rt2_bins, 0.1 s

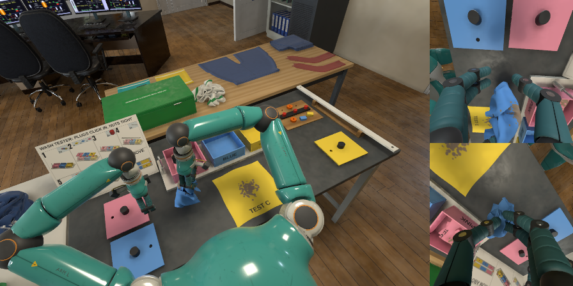R 388 5 193, -1 0 -100, -76 65 1, 1, tips 0 -9 143, 12 9 145, -12 9 145. L 399 174 170, 0 0 -100, 100 1 0, 35, tips 0 27 145, 12 -25 147, -12 -26 146. Base. Camera -85 67 850, 66 -24 -71, -42 -90 -9

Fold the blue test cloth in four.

0 127 136 128 128 128 128 255 128 128 128 128 128 128 128 128 128 128 128 128 128 128 128 184 128 128 128 128 128 128 128 128 128 128 128 128
